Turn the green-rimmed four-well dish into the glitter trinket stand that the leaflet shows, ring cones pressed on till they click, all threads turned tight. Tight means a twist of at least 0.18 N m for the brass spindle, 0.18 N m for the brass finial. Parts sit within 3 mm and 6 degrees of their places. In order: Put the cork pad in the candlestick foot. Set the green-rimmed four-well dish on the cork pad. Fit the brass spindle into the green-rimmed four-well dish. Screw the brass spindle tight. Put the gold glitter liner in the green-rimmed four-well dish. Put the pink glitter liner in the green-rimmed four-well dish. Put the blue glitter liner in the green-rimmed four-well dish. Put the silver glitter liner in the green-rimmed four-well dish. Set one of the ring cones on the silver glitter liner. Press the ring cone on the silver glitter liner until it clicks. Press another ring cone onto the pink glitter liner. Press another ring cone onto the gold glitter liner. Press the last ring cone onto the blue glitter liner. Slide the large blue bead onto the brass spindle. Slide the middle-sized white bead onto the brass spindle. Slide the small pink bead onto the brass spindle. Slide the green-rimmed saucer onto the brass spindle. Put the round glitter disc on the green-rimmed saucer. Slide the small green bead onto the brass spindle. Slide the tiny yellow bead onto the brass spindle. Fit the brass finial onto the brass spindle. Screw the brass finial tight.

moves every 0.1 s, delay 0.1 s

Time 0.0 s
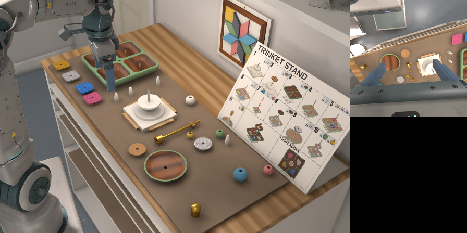C540 R454671492500600499462500593110e414590417

hold
B496500498
B485500494
B470500487
B455501480
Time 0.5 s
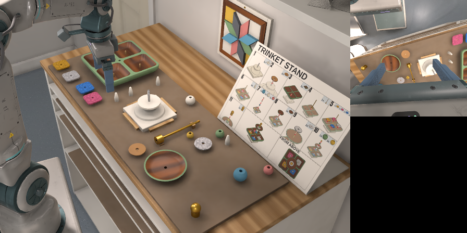C540 R452671491500600499463500593110e413590416

B444501475
B437502472
B435502473
B436502473
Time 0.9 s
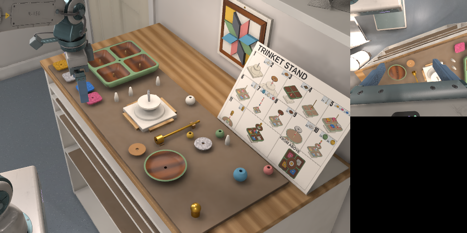C540 R436671479500600499470500595110e394590408

R501500500 B442501477
B452501480
B465501485
B480500491
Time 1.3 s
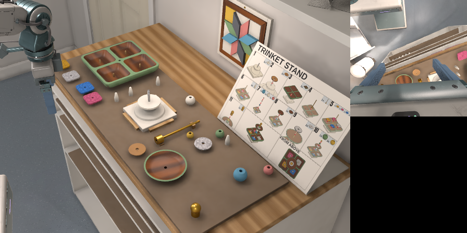C540 R420670468500600500476500597110e372590400

B494500501
B501500511
B502500523
R499500500 B500500536
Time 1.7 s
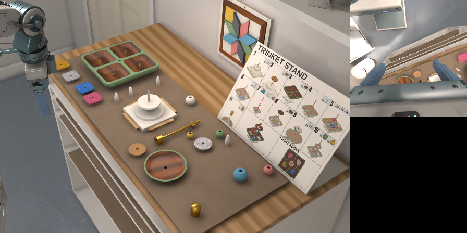C540 R417671468500600500476500597110e367590399

R497499500 B500500549
B500500559
B500500567
B500500573
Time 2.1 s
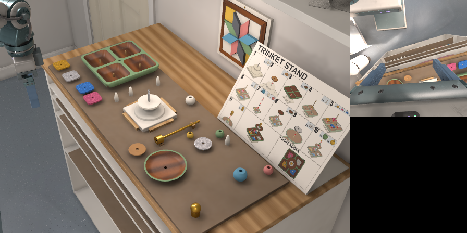C540 R404671478500600499460500592110e366590402

R499500500 B500500580
B500500584
B500500587
R499500500 B500500587
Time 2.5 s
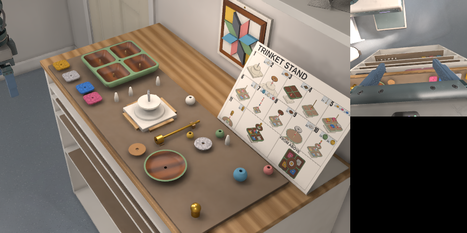C540 R385671487500600499443500582110e364590404

B500500586
B501500582
B501500576
B500500568
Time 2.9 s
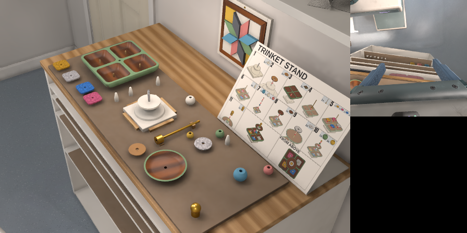C540 R362671493500600499426501567110e360590407

R501500500 B500500560
B500500550
B500500539
B500500526
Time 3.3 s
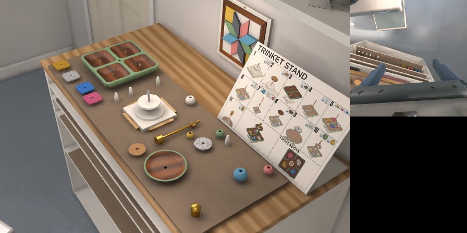C540 R344671493500600499415501553110e357590409

R501499500 B500500514
R502500500 B504500503
B513500494
B528500486
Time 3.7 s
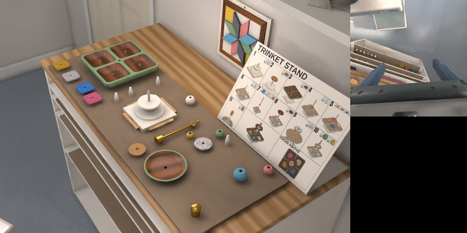C540 R343670494500600500414500551110e357590411

B542499480
B553499475
B561499473
B566499472
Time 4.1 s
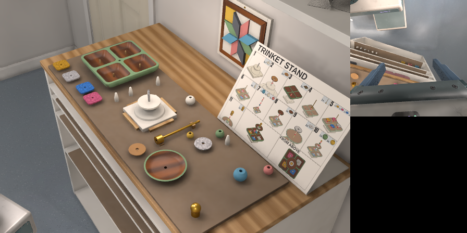C540 R357671508500600500417500556110e365590422

B568498471
B566498471
B561499474
R500499499 B553499479
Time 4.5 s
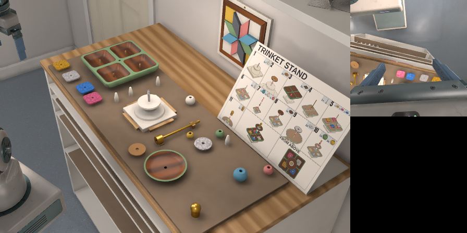C540 R384671532500600499422500563110e386590447

B542499482
R499499499 B528499487
B513500495
hold
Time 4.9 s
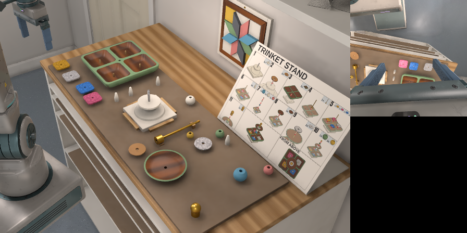C540 R396671542500600499425500566110e394590456

hold
hold
hold
hold
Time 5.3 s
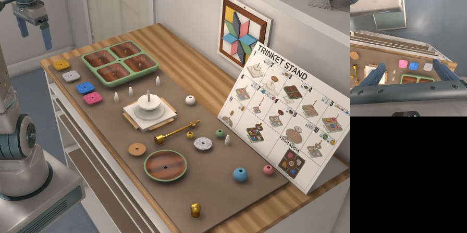C540 R395671541500600499424500566110e394590456

hold
R507503496500498500500
R515508491500496500500
R525516485500494500500
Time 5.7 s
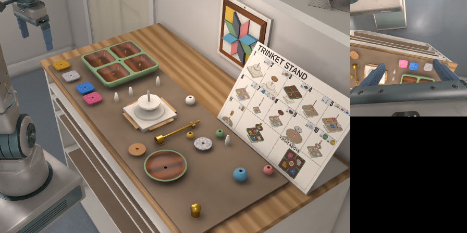C540 R397671541500600499423500564110e394590456

R532523480500492500500
R537529477500491500500
R539531476500490500500
R540533476500490500500
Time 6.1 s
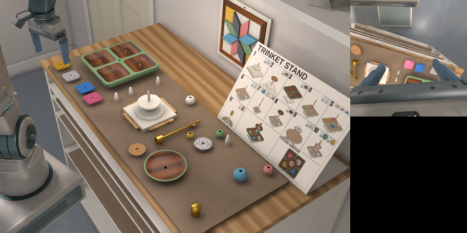C540 R409681532500600500417500555110e395590452

R541533476500489499500
R541533475500489499500
R541532475500489499466
R541532475500490500500
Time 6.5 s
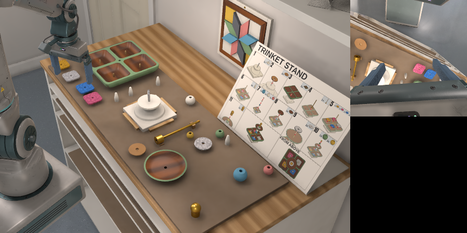C540 R425694522500600500409500542110e397590453

R542532476500490500500
R542531475500490499500
R542530475500489499500
R542529474500489499500
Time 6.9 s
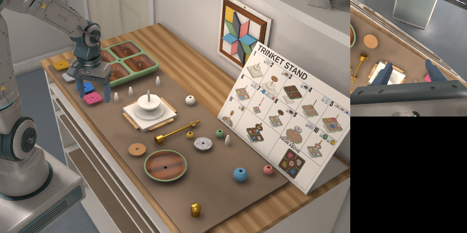C540 R442707512500600500404500529076e400590459

R543529475500489499500
R544529474500489499500
R543528474500489500500
R540526475500490500500
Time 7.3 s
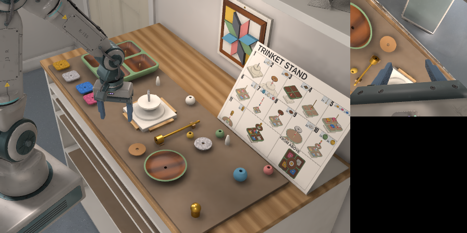C540 R458719502500600500401500514076e408592469

R535524479500491499500
R525519485500493499500
R516514490
R507508495500498500500
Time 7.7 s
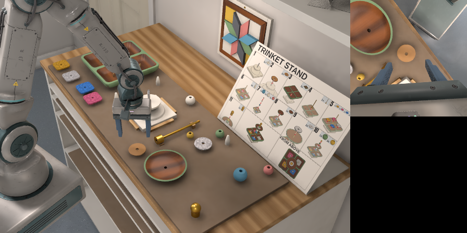C540 R471727494500600500400500503076e421597477

hold
hold
hold
hold
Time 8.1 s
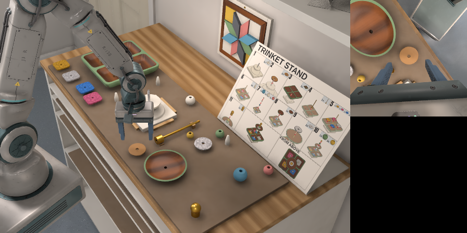C540 R472729493500600500400500502076e423598477

R499509498499500500500
R499519497
R499525497
R500524499
R499519499
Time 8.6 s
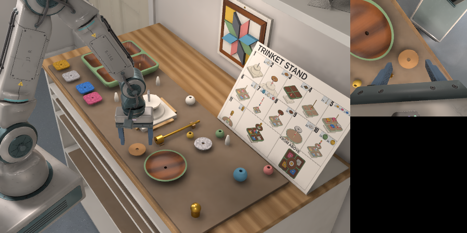C540 R471735492500600499400500502076e428601480

R500513500
R500506500
hold
hold
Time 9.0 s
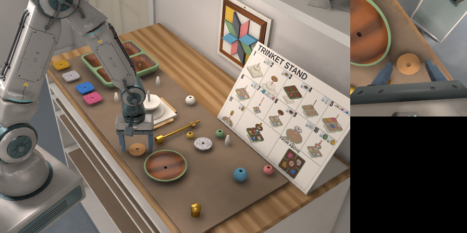C540 R471741492500600499400500502076e432603483

R500500500500500500460
R500500500500500500460
R500500500500500500460
R500500500500500500490
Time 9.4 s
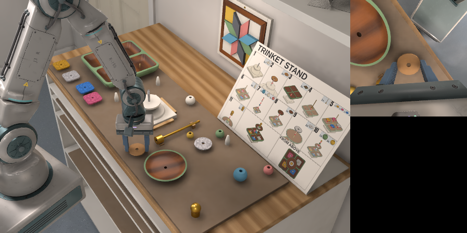C540 R471741492500600500400500502052e432603483

R500499500500500500490
R500491501500500500490
R501482503e483492498
R503471513
R505466525500499500500
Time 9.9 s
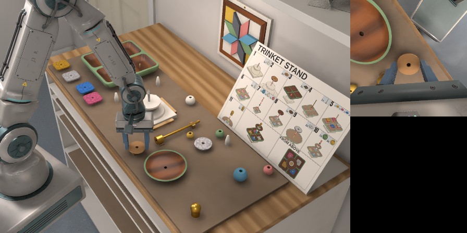C540 R471737492500600500400500502052e429602482

R507465536
R507467542500499500500
R507469547500499500500
R507471549500498500500
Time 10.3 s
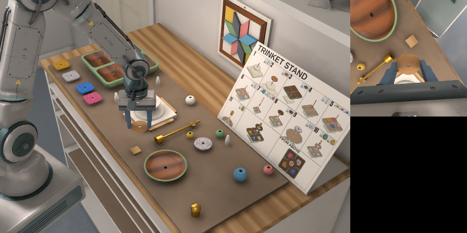C540 R474722507500600499400500501052e420599483

R507475550
R507480551
R507488549501499500500
R507495544
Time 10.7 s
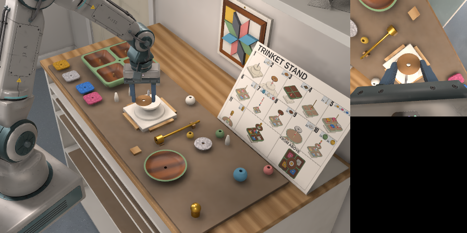C540 R477714525500600499400500500052e419600487

R506503532
R503507520500499500500
R501507508
hold
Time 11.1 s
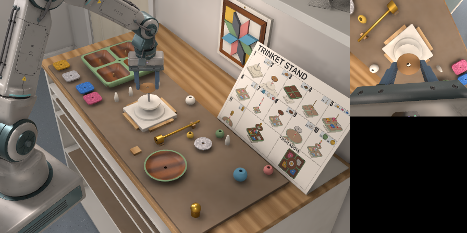C540 R480714538500600499400500499052e422605495

hold
hold
hold
R501501500
R502502500
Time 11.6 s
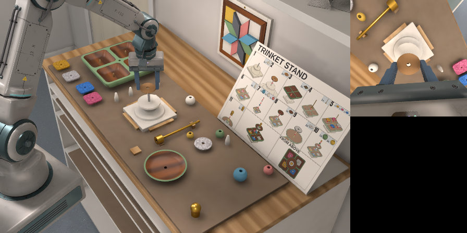C540 R480714539500600500400500498052e422605495

R502505500
R501508500
R500514500
R500519500
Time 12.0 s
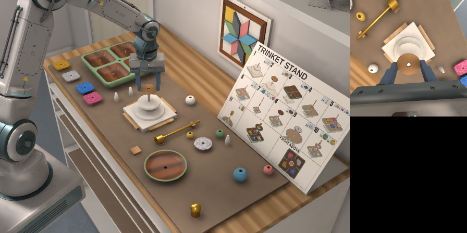C540 R480716539500600499400500498052e423606496

R500523500
R500523499
R500518499
R500512500
